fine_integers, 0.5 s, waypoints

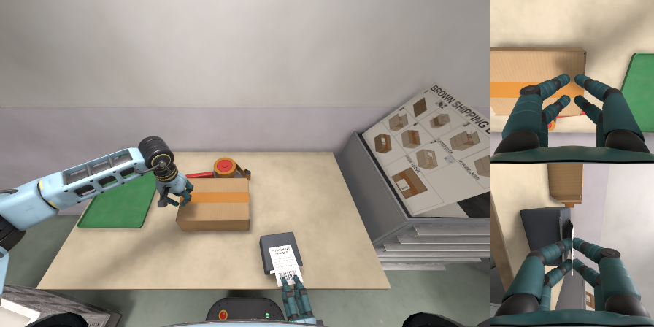R 208 -132 96, 98 14 -11, 11 2 99, 0, tips 19 -4 130, 19 5 130, -19 5 130, -19 -4 130. L 437 220 180, 0 0 -100, -1 100 0, 6, tips 19 11 131, 19 -11 131, -19 -10 131, -19 11 131. Base. Head 0 50. Camera 129 0 726, 65 0 -76, 0 -100 0
20767,-13156,9641,12200,13999,12478,0,1860,-433,12965,1857,526,13007,-1857,524,13034,-1857,-441,12997,43712,22044,18035,-118,31415,19,575,1850,1082,13107,1857,-1113,13102,-1857,-1048,13100,-1857,1082,13094,0,0,0,3,8651

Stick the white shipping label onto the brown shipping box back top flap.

24156,-9496,16305,10628,16517,13944,0,1859,2143,11104,1857,-3155,9800,-1857,-3187,9802,-1857,3149,9911,43683,21221,17329,-109,31404,4,569,1850,1119,13028,1857,-1131,13144,-1857,-1085,13113,-1857,1118,13107,-6,15,2,5,8647
